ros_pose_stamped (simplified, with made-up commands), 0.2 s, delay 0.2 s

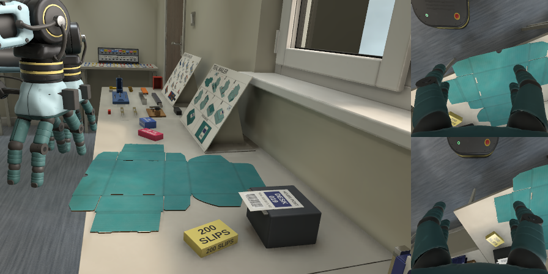R 442 53 179, 0 0 -100, 0 100 0, 112, tips 19 -66 131, 19 66 131, -19 66 131, -19 -66 131. L 359 272 148, 0 7 -100, -1 100 7, 112, tips 19 66 131, 19 -66 131, -19 -66 131, -19 66 131. Base. Camera 750 -404 397, -11 94 -31, 99 13 6
right_pose: {position: {x: 0.4423, y: 0.0532, z: 0.1795}, orientation: {x: -0.001, y: -1.000, z: 0.001, w: 0.001}}
right_gripper: {position: 0.1117}
right_thumb: {thumb_x: 0.0186, thumb_y: -0.0658, thumb_z: 0.1312}
right_index: {index_x: 0.0186, index_y: 0.0657, index_z: 0.1312}
right_middle: {middle_x: -0.0186, middle_y: 0.0657, middle_z: 0.1312}
right_ring: {ring_x: -0.0186, ring_y: -0.0657, ring_z: 0.1312}
left_pose: {position: {x: 0.3586, y: 0.2724, z: 0.1483}, orientation: {x: 0.003, y: -0.999, z: -0.034, w: 0.002}}
left_gripper: {position: 0.1117}
left_thumb: {thumb_x: 0.0186, thumb_y: 0.0661, thumb_z: 0.1311}
left_index: {index_x: 0.0186, index_y: -0.0660, index_z: 0.1311}
left_middle: {middle_x: -0.0186, middle_y: -0.0660, middle_z: 0.1311}
left_ring: {ring_x: -0.0186, ring_y: 0.0661, ring_z: 0.1310}
base: {forward: 0.0000, left: 0.0000, turn_left: 0.000}

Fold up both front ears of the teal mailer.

right_pose: {position: {x: 0.4417, y: 0.0512, z: 0.1799}, orientation: {x: -0.001, y: -1.000, z: 0.001, w: 0.000}}
left_pose: {position: {x: 0.3584, y: 0.2706, z: 0.1494}, orientation: {x: 0.003, y: -0.999, z: -0.035, w: 0.002}}
left_index: {index_x: 0.0186, index_y: -0.0661, index_z: 0.1310}
left_middle: {middle_x: -0.0186, middle_y: -0.0661, middle_z: 0.1310}
base: {forward: 0.0050, left: 0.0081, turn_left: 0.024}
